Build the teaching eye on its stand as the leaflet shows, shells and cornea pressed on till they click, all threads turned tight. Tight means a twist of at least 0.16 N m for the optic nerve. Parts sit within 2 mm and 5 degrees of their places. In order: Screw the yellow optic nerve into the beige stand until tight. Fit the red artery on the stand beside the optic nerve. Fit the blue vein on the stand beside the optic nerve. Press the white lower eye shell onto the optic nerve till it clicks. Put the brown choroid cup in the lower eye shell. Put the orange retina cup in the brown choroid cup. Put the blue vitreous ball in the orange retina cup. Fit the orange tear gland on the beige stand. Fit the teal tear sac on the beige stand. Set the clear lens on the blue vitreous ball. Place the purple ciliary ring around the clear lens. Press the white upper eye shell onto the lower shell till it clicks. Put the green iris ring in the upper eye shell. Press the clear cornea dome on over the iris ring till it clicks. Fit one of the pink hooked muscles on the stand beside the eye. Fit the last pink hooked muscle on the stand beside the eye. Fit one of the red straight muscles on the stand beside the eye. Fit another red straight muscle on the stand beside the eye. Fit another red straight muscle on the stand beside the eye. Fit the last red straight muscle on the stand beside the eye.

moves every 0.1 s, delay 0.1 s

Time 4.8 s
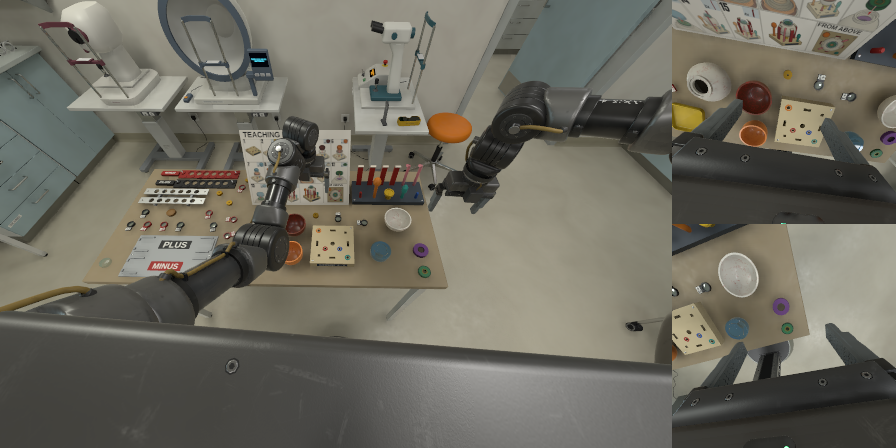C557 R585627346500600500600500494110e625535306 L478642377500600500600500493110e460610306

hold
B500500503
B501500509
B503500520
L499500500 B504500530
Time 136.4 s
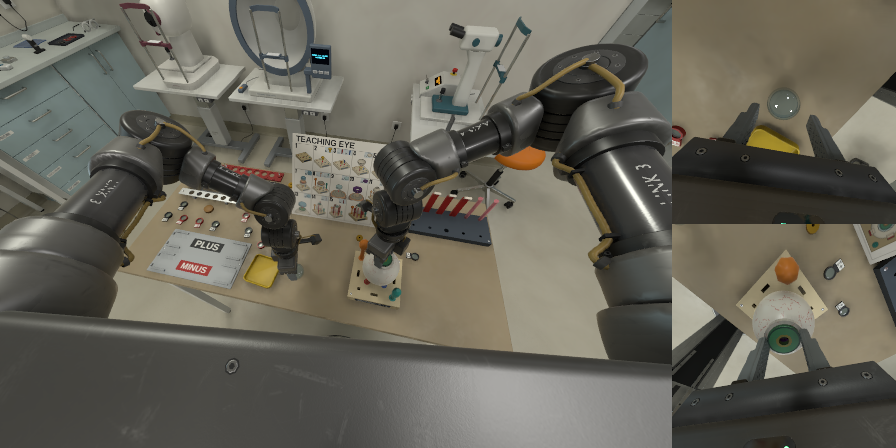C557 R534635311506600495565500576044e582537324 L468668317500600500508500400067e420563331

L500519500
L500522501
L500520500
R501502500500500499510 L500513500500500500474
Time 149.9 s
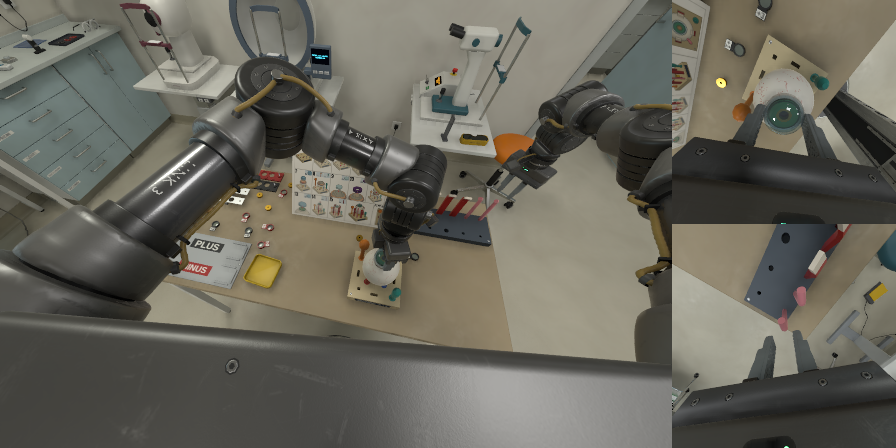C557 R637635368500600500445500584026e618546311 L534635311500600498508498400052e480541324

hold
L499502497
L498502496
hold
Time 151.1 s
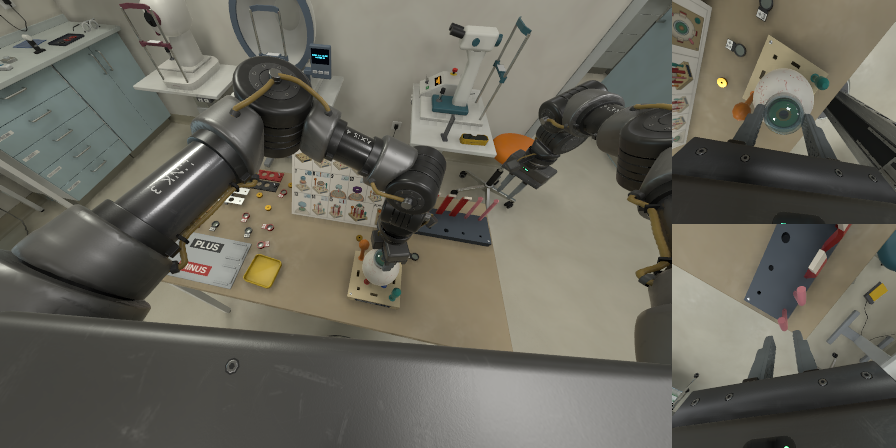C557 R637635368500600500445500584026e618546311 L533635310500600500508499400052e479541324

L499502498
L499505498
L499507498
L499509498
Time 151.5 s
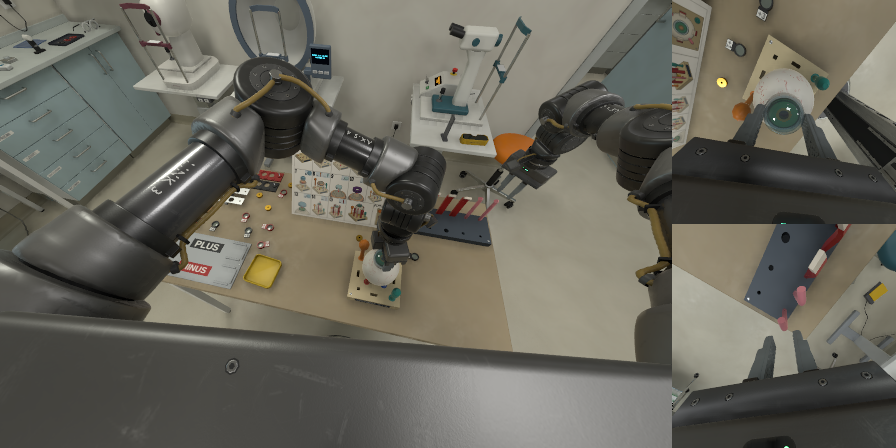C557 R637635368500600500445500584026e618546311 L534635310500600500508500400052e479541324

hold
hold
L499505498
L499502498
L499500498
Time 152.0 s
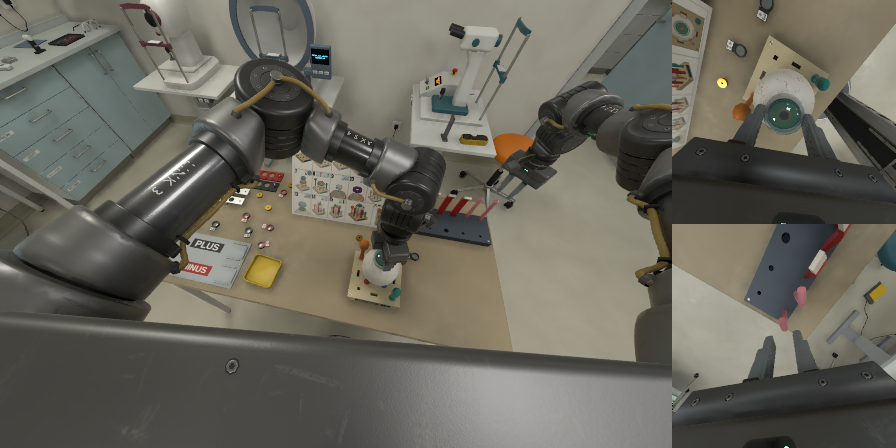C557 R637635368500600500445500584026e618546312 L534635311501600500508500400052e480542325

L499499498
hold
hold
R500507500
R500517501
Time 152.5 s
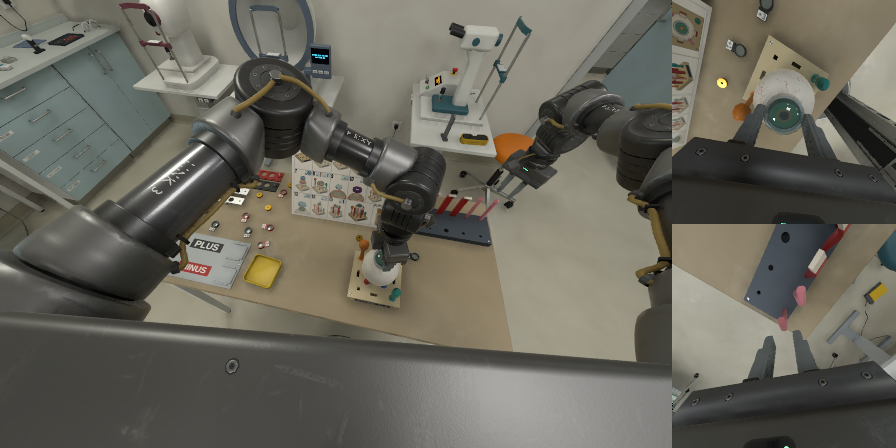C557 R637635368500600500445500584026e617546311 L533635310500600500508500400052e479542324

R500529501
R500533501
R499529500
R500520499500500500481 L499499498499500500511
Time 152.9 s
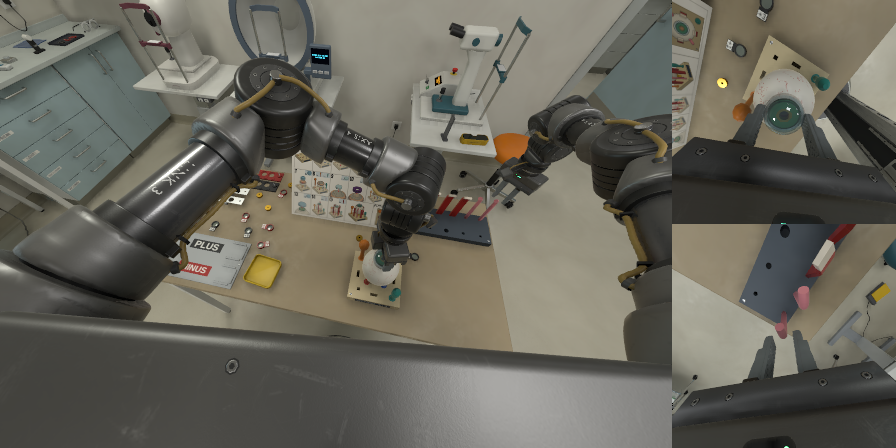C557 R637644369500600500445500584026e614554313 L533635310500600500508500400052e479542324

R499510500
hold
hold
R500500500
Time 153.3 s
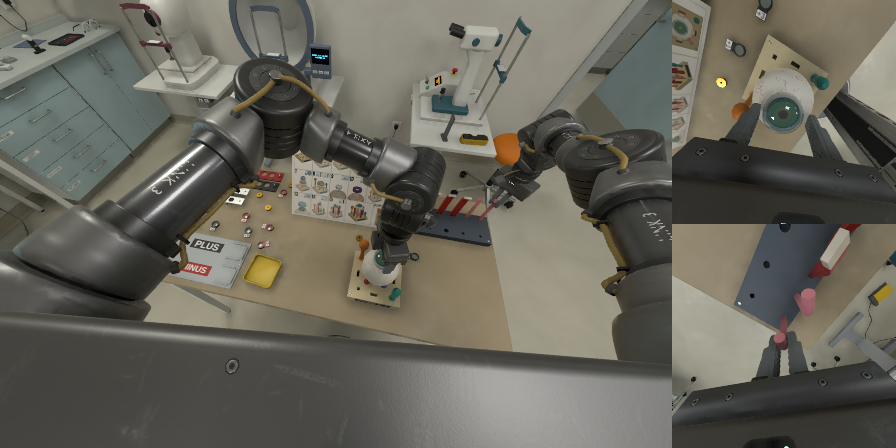C557 R637649369500600499445500584011e611559314 L533635310500600499508499400063e479542325

hold
R500499500 L500498500
R500492500 L500491500
R500482499 L497483500
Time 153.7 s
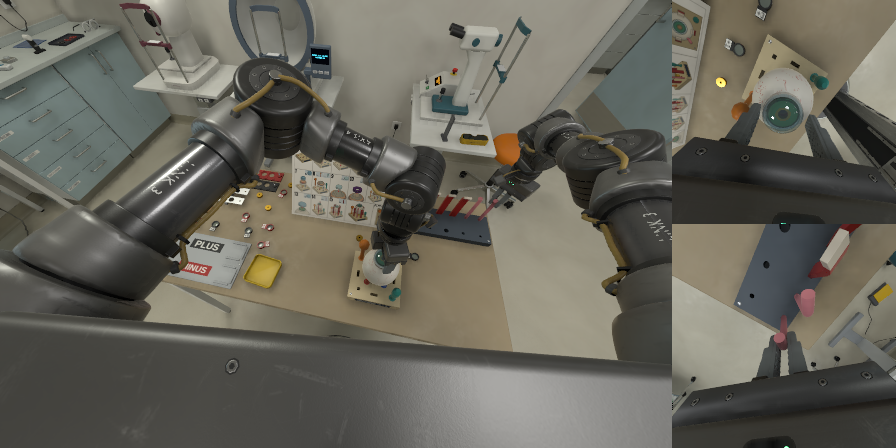C557 R637649369500600499445500584011e611559314 L533635310500600499508499400063e479541324

R497464497 L487478501
R491450493 L473477502e476474508
R480442486500498500500 L454479503e462468511
R469445478500494500500 L440481503e448471514
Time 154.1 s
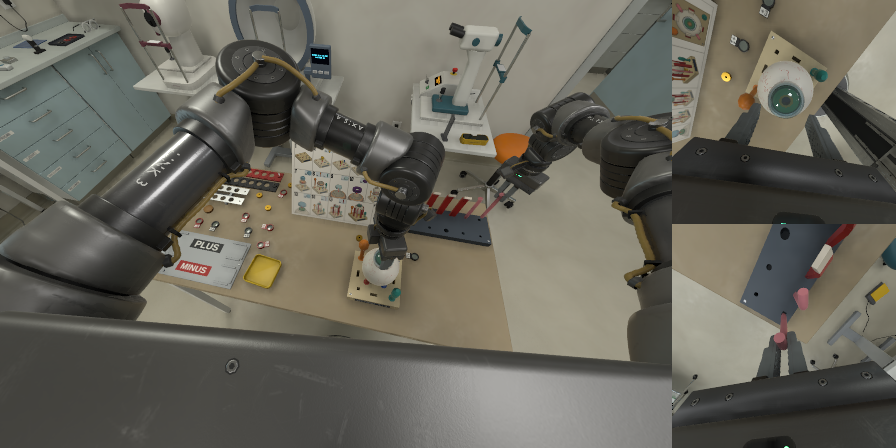C557 R636638368500600500445500584011e617548311 L529628310500600499508499400063e474536326

R459452471500488500500 L431483503e439480514
R452460468499483500500 L429485504e434486512
R448468466499476501500e515469479 L429487505500500501500e434486508
R447473465499469501500e508467484 L428488505e431487503
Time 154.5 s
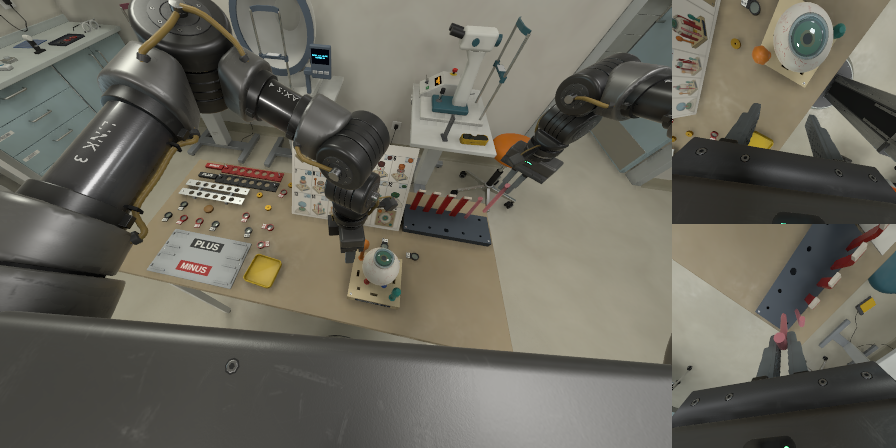C557 R623620359501600501435500576011e631532301 L506621312501600499508499400063e453526331

R445477463499462501500e503470488 L428489505e429489498
R444479462499458500500e498476493 L430491505e427492494
R443482461498455500500e495481498 L437497505e434498491
R442484462498453500500e490482502 L446503505e444503490
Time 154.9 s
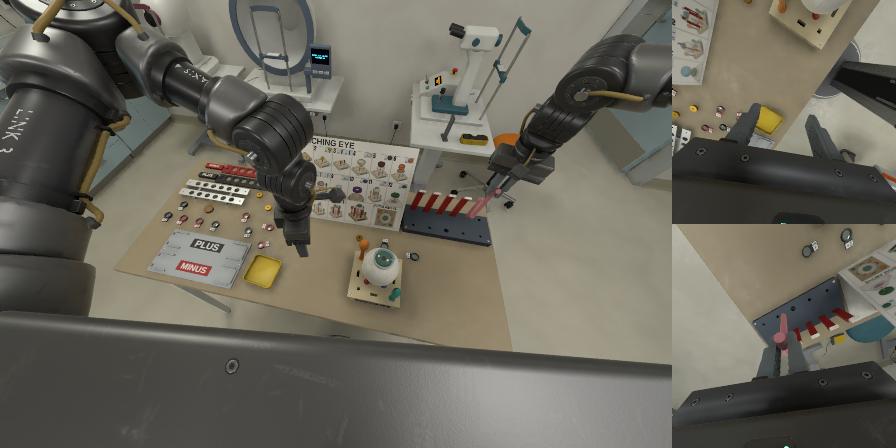C557 R603610345501600501408500539011e633521295 L479617313500600500508500400063e426522331

R443486463498453501500e485483507 L466508504
R443487463498453501500e481482510 L483510502
R443488462498453501500e475482514 L496507501
R443489463499453501500e469482517
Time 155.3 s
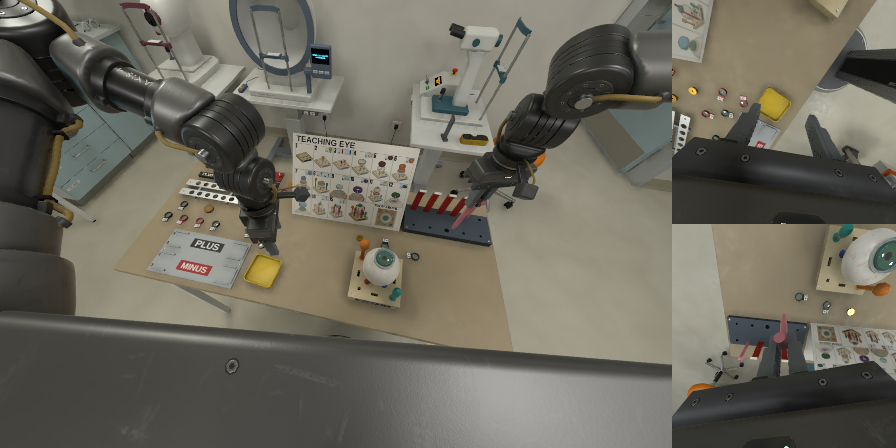C557 R582604331501600501402501479011e629514297 L464619315500600499508499400063e411524328

R441491463499453501500 L500501500
R439492464499453500500
R438493465499453500500
R438495466499453500500
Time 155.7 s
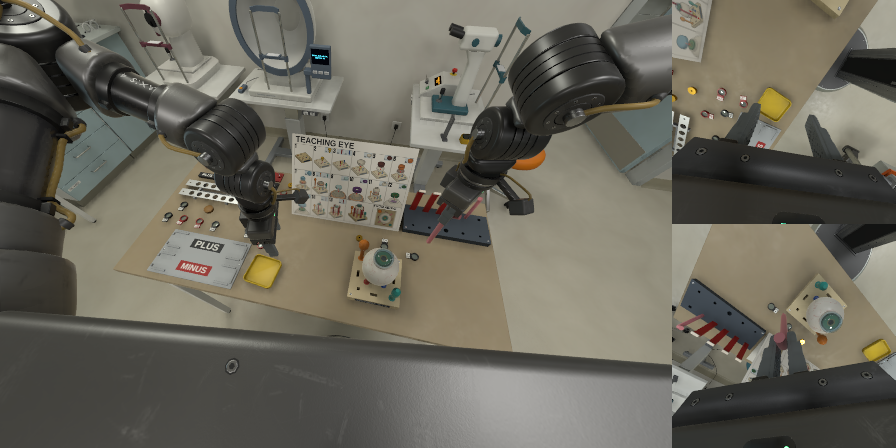C557 R560600318500600501432501427011e615508304 L463620315500600499508499400063e410525328

R437499467498453500500e437489523
R438504470498453500500e430493521
R443515476499456500500
R450527483499460501500
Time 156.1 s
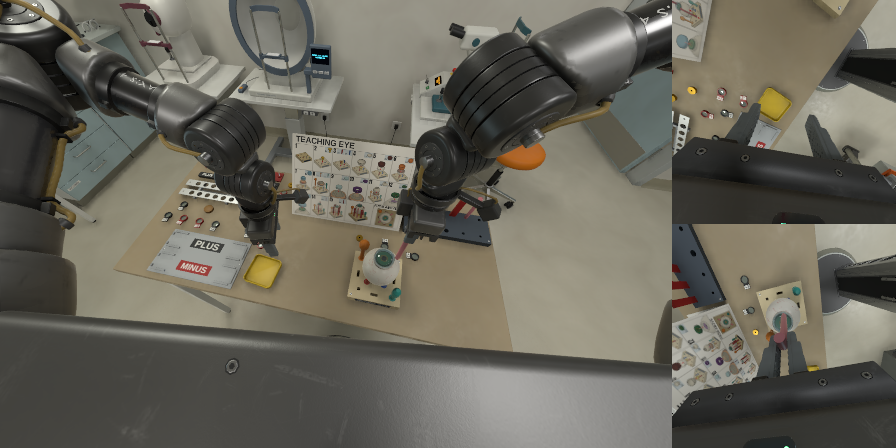C557 R537599305501600500487500401011e591503312 L464620315500600499508499400063e410525328

R462544490499464501500
R475556497500468501500
R486565500500473501500e471557519
R494566502500480501500e481560514
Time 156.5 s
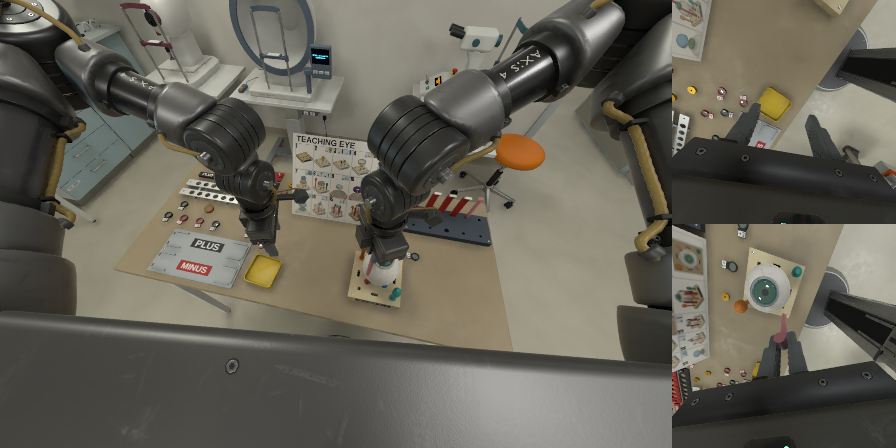C557 R522614301501600500536499407011e572516321 L464620315500600499508499400063e411525328

R498560501500487500500e491559511
R500551500501493500500
R500536500501497500500
R501523500
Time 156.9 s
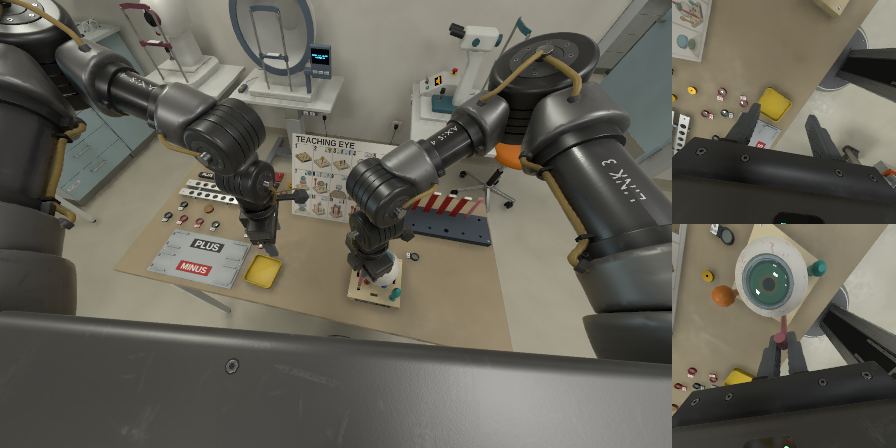C557 R519637301500600499554499416011e566537325 L464620315500600499508499400063e411525328

R501511500
R501504499500500500500
hold
hold
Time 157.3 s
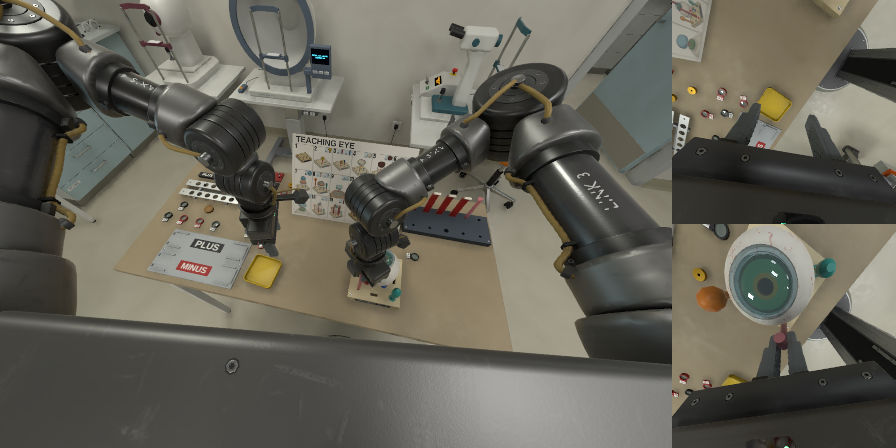C557 R519643301500600500555500416011e566543326 L464620315500600499508499400063e411525328

hold
hold
hold
L501500499
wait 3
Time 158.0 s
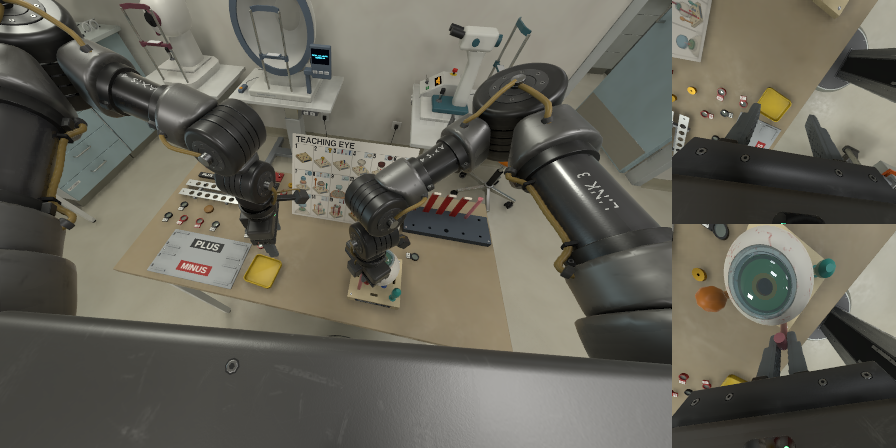C557 R520643301500600500555500416011e566543326 L464620315500600499508499400063e411525328

hold
R500502500
R500504500500500499500
R500506500
R500506500
R500506500
